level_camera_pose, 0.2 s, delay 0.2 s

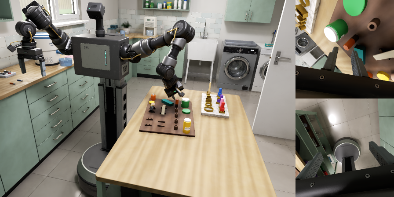R -562 342 1065, 0 100 0, -96 0 29, 110. L 211 563 1340, 32 75 58, -84 50 -18, 32. Base. Camera 665, 1 40 92, 100 -3 0
R360585516500600500404500529110 L553641585532575558416550482032 B500500500

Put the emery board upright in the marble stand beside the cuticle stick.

L532652574511571569401503512032
